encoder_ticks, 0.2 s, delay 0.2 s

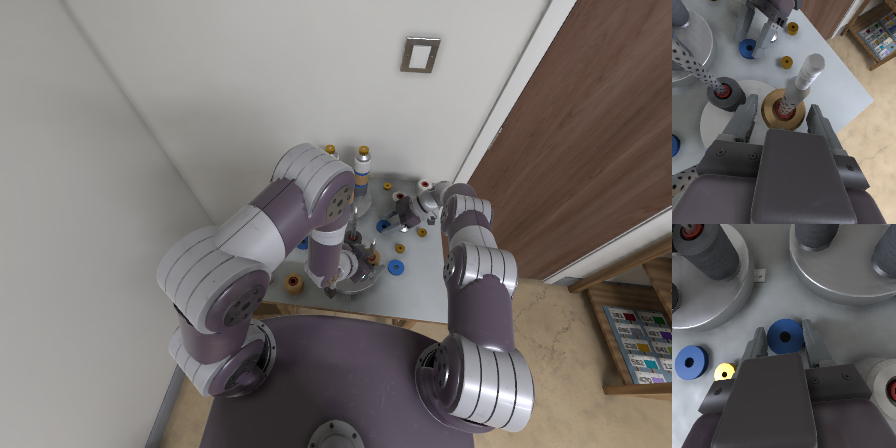R joints 7 87 9 39 -134 -69 46, 553 -103 23, -14 69 -71, 98 18 -1, 51. L joints -34 23 49 115 -10 -52 -2, 361 -49 131, 50 -50 -70, -71 -70 -1, 71. Torso joints 795. Base. Camera 13 7 838, 54 6 -84, 12 -99 0
2133,3042,2153,2496,520,1261,2569,51,1663,2305,2610,3358,1936,1452,2023,71,795,0,0,2048

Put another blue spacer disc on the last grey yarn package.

2131,2871,2210,2631,526,1276,2553,43,1664,2160,2536,3470,1917,1556,2049,71,796,0,0,2048
